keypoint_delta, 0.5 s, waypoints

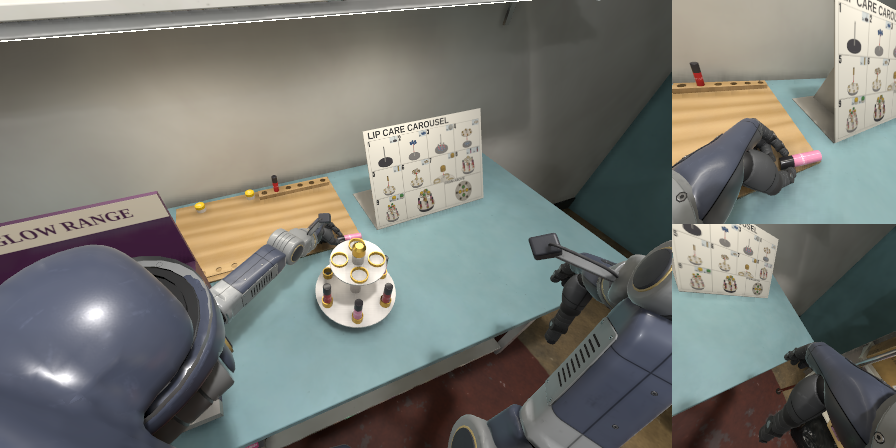R 345 409 224, 0 100 0, 56 0 83, 96, tips 15 -12 123, 21 106 124, 4 106 125, -13 107 122, -28 104 102. L 12 642 570, 69 71 16, 22 0 -98, 8, tips 16 -32 124, 16 -65 126, 6 -43 74, -10 -40 66, -21 -39 60. Base. Head 34 45. Camera 665, 0 71 70, 100 0 0

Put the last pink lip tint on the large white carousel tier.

R501500500499501501499500501t500500500 L500500501499500505502500490t501488496i501513496m500500497r500500497l500500497 B500500500 E500500
